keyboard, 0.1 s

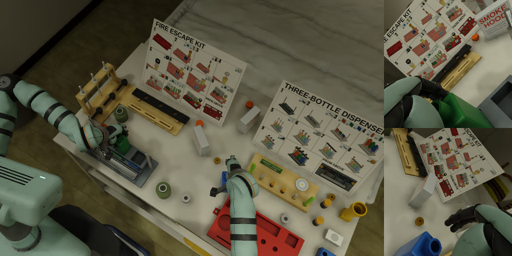R 128 1030 346, 0 100 0, 2 0 100, 71, tips 12 -3 105, 20 81 106, 5 81 106. L -268 1068 493, 0 100 -1, -52 -1 -85, 39, tips 13 -13 105, 21 -64 105, 6 -64 105. Base. Camera 1192, 0 89 45, 100 0 0

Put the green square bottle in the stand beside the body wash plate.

L> f3 s1 x15
